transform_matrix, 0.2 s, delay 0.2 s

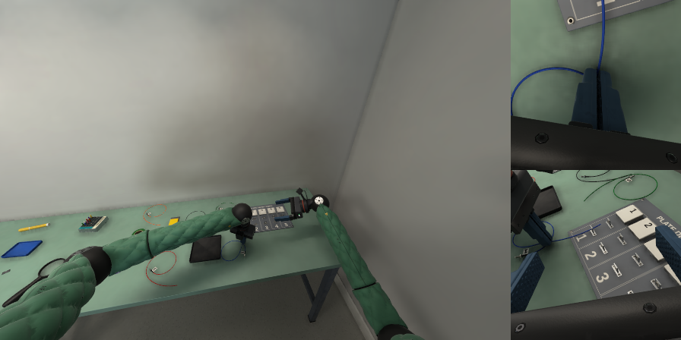R 769 -233 128, 28 90 -34, 96 -29 0, 110. L 699 -45 22, 11 0 -99, -47 -88 -6, 2. Base. Camera 153 -17 758, 84 -14 -52, -16 -99 0
right matrix: 0.101 0.956 0.277 0.769 0.323 -0.295 0.899 -0.233 0.941 -0.001 -0.338 0.128; gripper: 0.110
left matrix: 0.875 -0.471 0.114 0.699 -0.474 -0.881 0.002 -0.045 0.099 -0.055 -0.994 0.022; gripper: 0.002
base: 0.000 0.000 0.000

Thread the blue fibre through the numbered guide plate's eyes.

right matrix: 0.101 0.956 0.277 0.768 0.325 -0.295 0.899 -0.233 0.940 -0.001 -0.340 0.128
left matrix: 0.875 -0.470 0.116 0.714 -0.474 -0.881 0.002 -0.044 0.101 -0.056 -0.993 0.023; gripper: 0.004
